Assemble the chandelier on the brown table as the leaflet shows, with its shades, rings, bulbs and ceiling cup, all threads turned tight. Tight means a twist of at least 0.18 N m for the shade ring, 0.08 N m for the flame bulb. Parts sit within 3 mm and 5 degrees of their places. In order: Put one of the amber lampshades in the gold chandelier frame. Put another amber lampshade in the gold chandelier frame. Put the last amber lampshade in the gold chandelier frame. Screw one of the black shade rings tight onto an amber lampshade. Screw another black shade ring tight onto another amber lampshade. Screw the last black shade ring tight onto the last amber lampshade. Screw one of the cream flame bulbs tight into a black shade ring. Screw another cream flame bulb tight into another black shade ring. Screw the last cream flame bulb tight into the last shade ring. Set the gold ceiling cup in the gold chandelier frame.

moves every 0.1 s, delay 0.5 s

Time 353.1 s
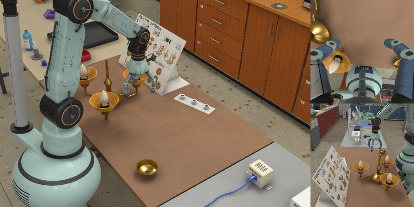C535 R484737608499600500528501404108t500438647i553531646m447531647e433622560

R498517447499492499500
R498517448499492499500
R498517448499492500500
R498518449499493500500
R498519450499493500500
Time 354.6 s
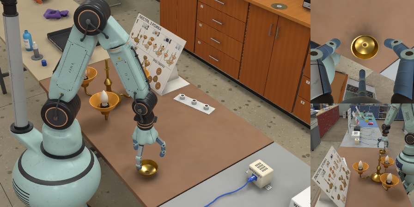C535 R489766534500600501564501423108t500438647i553531646m447531647e451626545

R504512500i494497500m506497500
R504517499i497498500m503498500
R503519499t500504500i494496500m506496500
R501517500t500500499i501500500m499500500
R500512500t500502500i494496500m506497500
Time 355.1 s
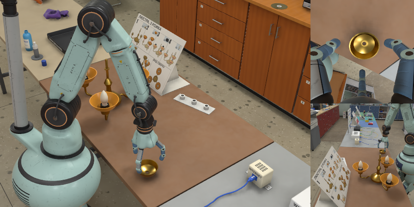C535 R489768533500600500564500423106t500439647i553531646m447531646e452627544

Rt500498500i502501500m498502500
R500501500
Rm496502500
R500500500
Rt500507500i494497500m505496500
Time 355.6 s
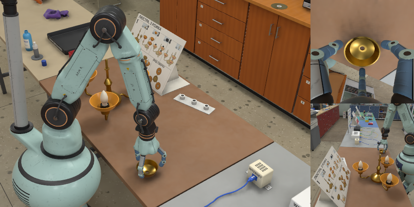C535 R490776533500600500564500423095t500444646i548528647m452527647e462632543

Rt500513500i489494500m510494500
Rt500512500m510494500
Rt500510500i491495500m510495500
Rt500501500i496497500m504498500
Rt500505499i491494499m509495499
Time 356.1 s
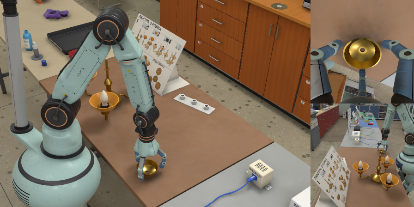C535 R490777533500600500564500423091t500446647i546527647m453527647e462632543

Rt500510498i486491497m513492497
Ri486492497
hold
Rm512493498
hold
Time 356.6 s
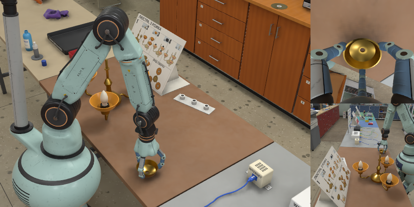C535 R490777533500600500564500423078t500453647i541523647m459524647e462632543

hold
R500493501
R500484503500499500500
R499477513500498500500
R498473525500497500500
R498471536500495500500
R498471543500494501500
R499473546500493501500
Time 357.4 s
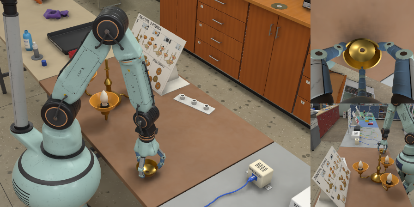C535 R491774533500600500565500424076t500454646i540523646m460523646e459630544

R499475547501492500500
R498475547501492500500
R498475548501492501500
R498476548501492501500
R498477549501492501500
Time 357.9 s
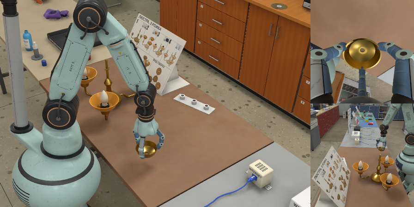C535 R490758553500600499572499430076t500454646i540523646m460523646e441623552

R498476549501492501500
R499476548502492501500
R498476549502492500500
R497476550501492500500
R495476549501492501500
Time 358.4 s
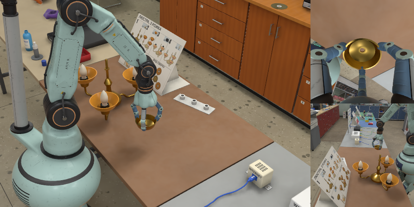C535 R488746576501600499580499441076t500454646i540523646m460523646e431621554

R493476548501492501500
R488475546501492501500
R484476544501493501500
R478475542501493501500
R472476538500492500500
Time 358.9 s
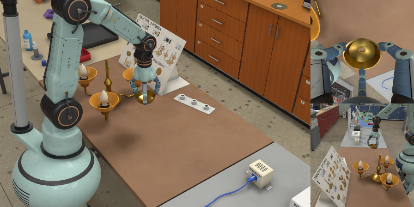C535 R487733603501600499588499453076t500454646i540523646m460523646e430621558

R465477533500492500500
R460479527501492501500i487491497
R455481522501492501500
R455484518500492501500
R457488516500493501500
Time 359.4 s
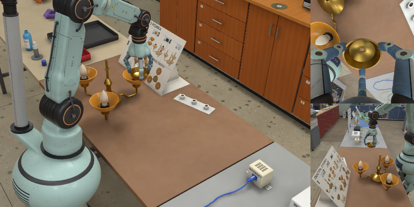C535 R478719627500600500594500466076t500454646i540523646m460523646e430622562

R463494513500494501500
R474500509501495501500
R485505505501497501500
R494505502
hold
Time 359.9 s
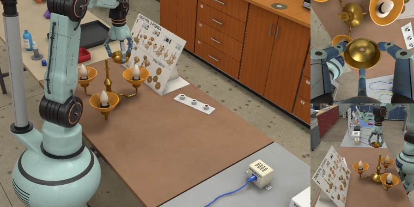C535 R452708641501600499598499482076t500454646i540523646m460523646e425621561

hold
hold
R499500504
R497500508
R495500513
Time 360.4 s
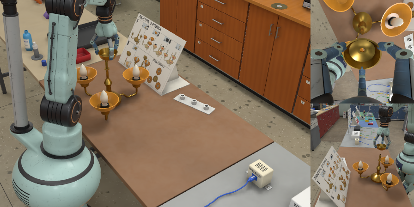C535 R445709643500600500599500487076t500454646i540522646m460523646e424621562

R494500517
R494503517
R495507514
R497508508
R499507503
